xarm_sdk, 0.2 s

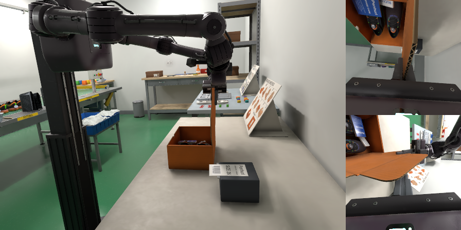R 638 -59 1133, -5 87 -50, -3 50 87, 0. L 612 91 1026, 1 -79 -62, 100 2 -1, 3. Base. Camera 676 -937 1224, -24 94 -23, 97 23 -7
right.set_servo_cartesian([638.1, -59.1, 1133.2, 119.9, 0.0, -177.0])
right.set_gripper_position(0)
left.set_servo_cartesian([612.0, 90.6, 1026.5, -179.1, 52.0, 92.0])
left.set_gripper_position(21)
base.move(0.0, 0.0, 0.0)

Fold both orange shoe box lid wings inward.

right.set_servo_cartesian([628.2, -57.4, 1131.2, 119.9, 0.0, -177.9])
right.set_gripper_position(1)
left.set_servo_cartesian([612.4, 90.9, 1026.2, -179.1, 52.0, 92.1])
left.set_gripper_position(1)
base.move(-0.1, 0.0, 0.0)
